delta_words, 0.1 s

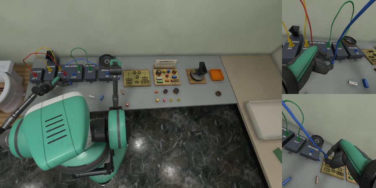R -113 908 608, -12 99 11, 0 -11 99, 1, tips 16 35 124, 17 55 126, 7 45 62, -10 43 56, -22 42 51. L -453 1068 568, 74 66 14, 19 0 -98, 0, tips 16 -35 124, 18 -55 126, 6 -45 63, -10 -43 56, -22 -41 51. Base. Camera 2003, 9 90 42, 99 -10 0

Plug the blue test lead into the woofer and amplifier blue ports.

R left 10 down 36 near 2 tipnear 2 ccw 2 tipleft 10 close 1t503517494i502484493m500500500r500499501l500500500 L left 3 up 5 near 1 tipaway 0 close 1t503484495i501517492m500500500r500500500l500500500 B500500500
